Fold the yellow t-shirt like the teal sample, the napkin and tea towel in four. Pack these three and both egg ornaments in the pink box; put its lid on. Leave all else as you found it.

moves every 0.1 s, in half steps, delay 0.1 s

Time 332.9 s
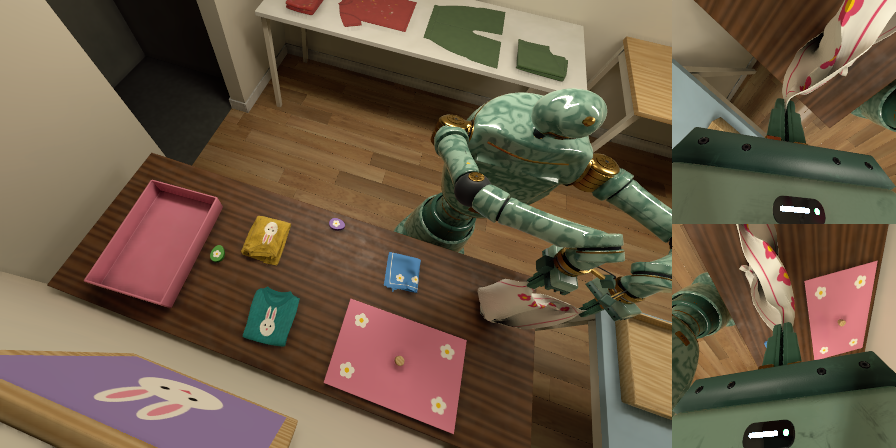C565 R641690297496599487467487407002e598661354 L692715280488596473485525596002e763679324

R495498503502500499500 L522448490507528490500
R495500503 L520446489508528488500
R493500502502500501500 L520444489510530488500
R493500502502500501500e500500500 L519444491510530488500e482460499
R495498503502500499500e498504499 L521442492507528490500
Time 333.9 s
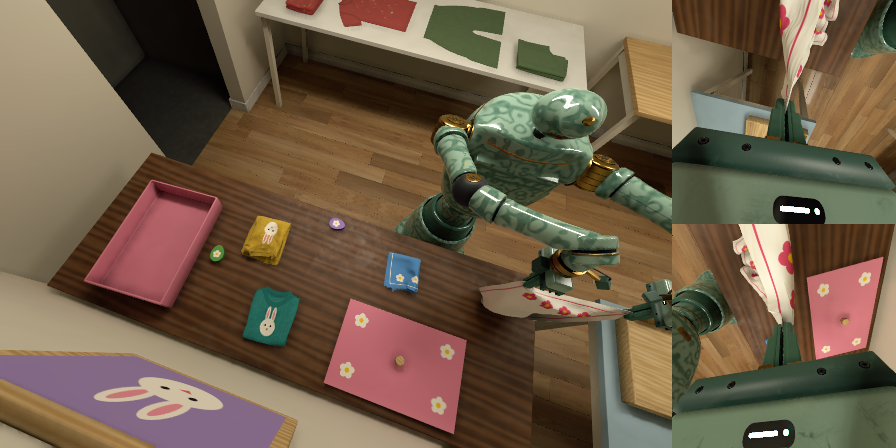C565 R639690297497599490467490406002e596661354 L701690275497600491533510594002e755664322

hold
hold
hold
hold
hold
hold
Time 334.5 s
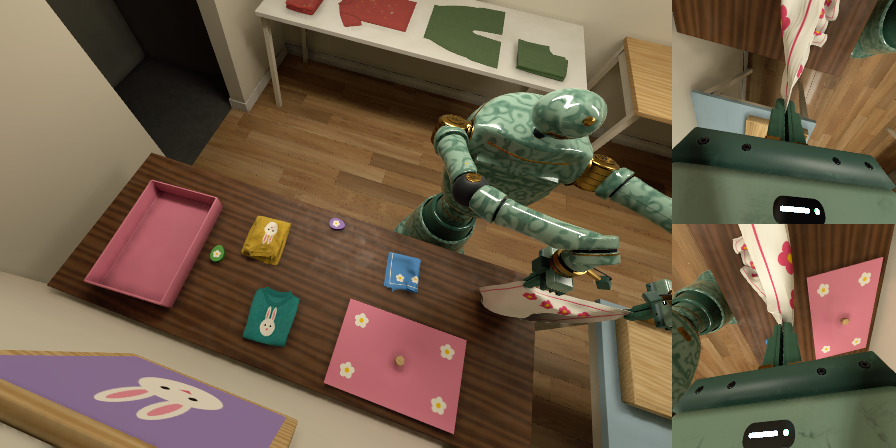C565 R639690297497599490467490406002e596661354 L701690275497600491533510594002e755664322

hold
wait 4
R497498503504500499500 L504498501502502499500
R493498504507500498500 L507498498504500499500
R491498503507500498500 L509498499507500498500
R491500503505500497500 L507500498507500498500
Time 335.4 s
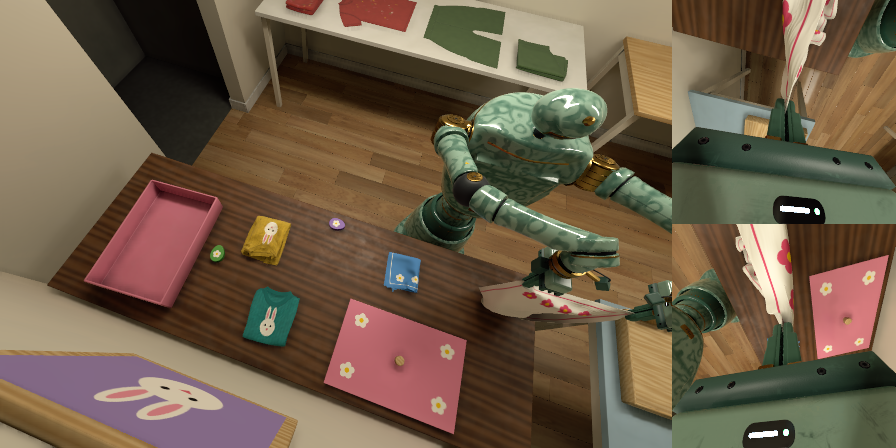C565 R638690297498600493467493406002e597661354 L702690275497600493533508594002e754664322

L504498499
hold
hold
hold
hold
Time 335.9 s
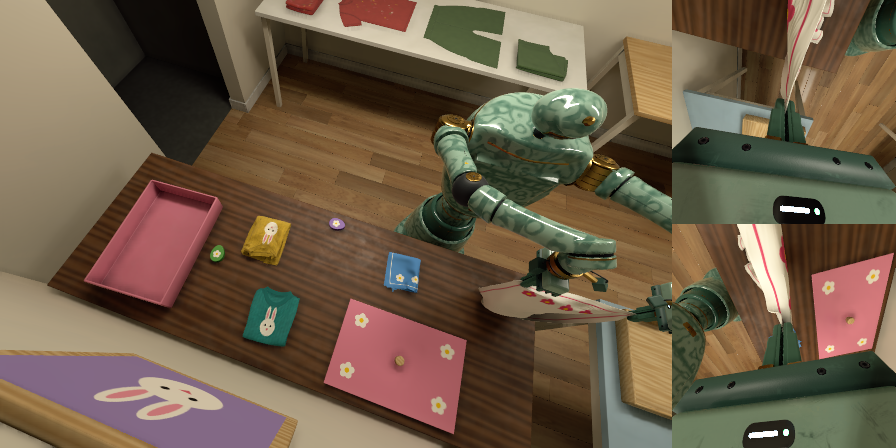C565 R637690298499600495467495406002e596661354 L703690274498600495533505594002e754663322

hold
R499496502 L499496502
R501484504e504478507 L501486504e501482504
R501470504e509460513 L501470504e501460511
R500454506e512448514 L501454504e498446514
R501446504e516446515 L501446504e494444513
R499444502499500502500e521446515 L501444502e493444510
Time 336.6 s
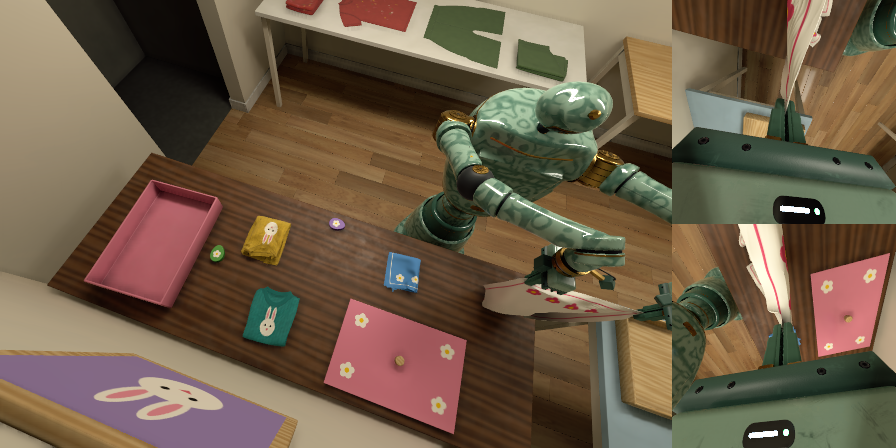C565 R637684298499600495467495406002e598654356 L703684275498600495533505594002e753656324

R500446500e521450513 L500446500e493446510
R499452502e518456510 L500452500498500499500e493450508
R500452500e516456509 L499452502e493450508
R500454500e516458509 L499454502e494452506
R500456500e516460509 L500456500e494454506
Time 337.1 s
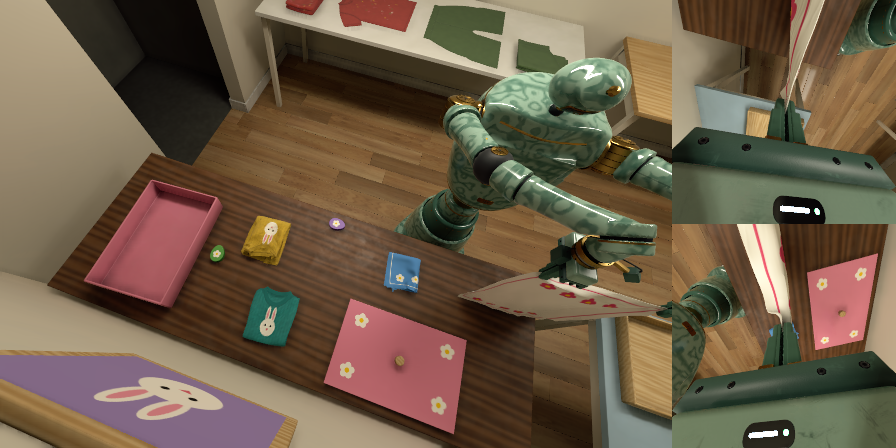C565 R637670298498600495467495406002e603640359 L704670275498600495533506594002e751642327

R500458500e515460507 L500458500e494454506
R500458500e517460507 L500458500e492454506
R500460500e515464507 L500462500e493458504
R498474499e508474502 L500472500e496468501
R500488500e502488499 L498486499e498482499
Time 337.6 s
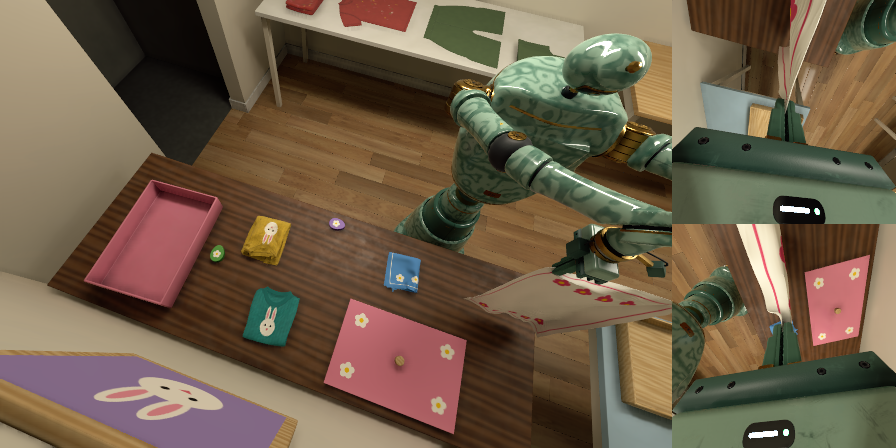C565 R637660298498600495467494406002e608630361 L704660275498600495533506594002e750630328

R500498500 L498498499502500501500
hold
R499496502501500498500
hold
hold
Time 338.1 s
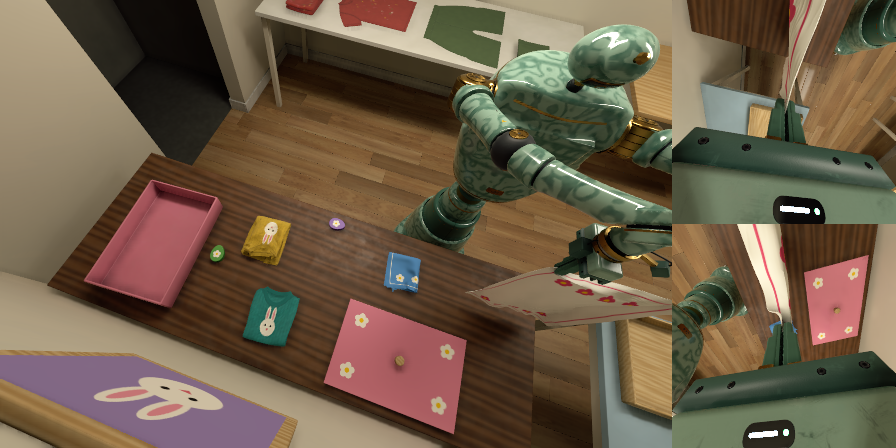C565 R637658297498600495467495406002e608629361 L703658274498600496533505594002e749628328

hold
R500500500
hold
hold
hold
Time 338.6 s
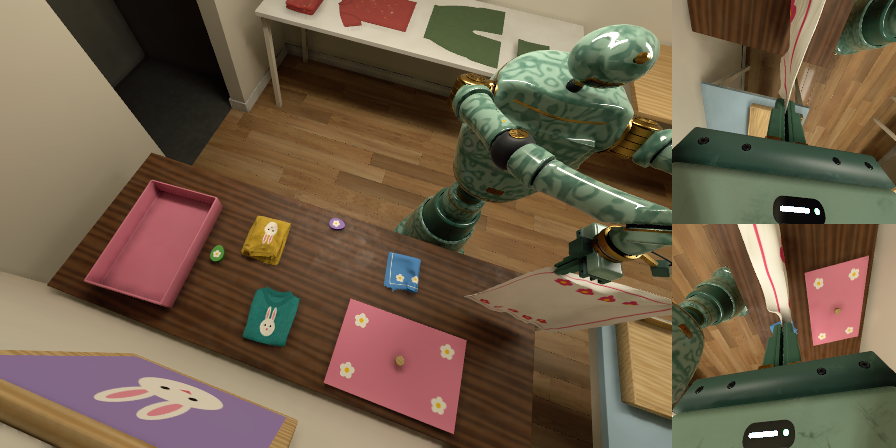C565 R637658298499600495466495406002e608629361 L703658274498600496533505594002e749627328

hold
hold
hold
hold
hold
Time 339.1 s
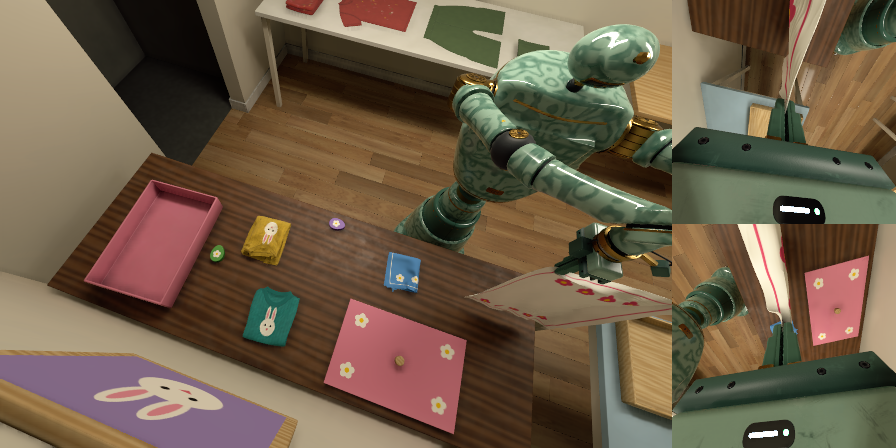C565 R637658298499600495466495406002e608629361 L703658274498600496533505594002e749627328

R499498502
hold
hold
hold
hold
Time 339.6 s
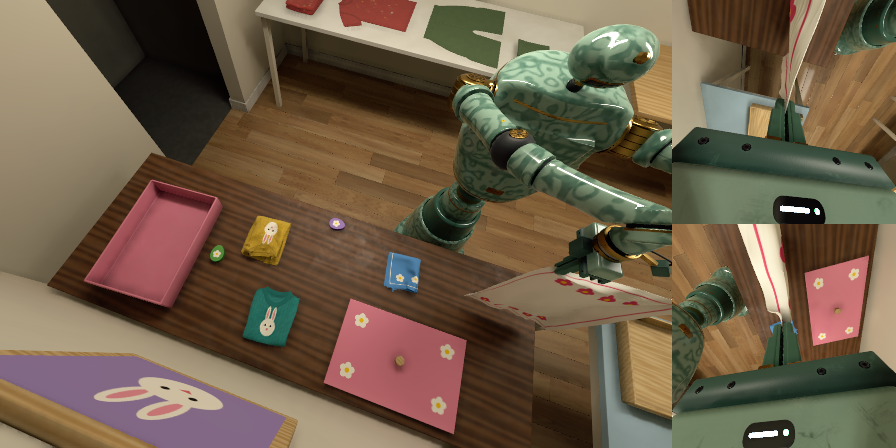C565 R637658298499600495466495406002e608629361 L703658274498600496533505594002e749627328

hold
hold
hold
hold
hold
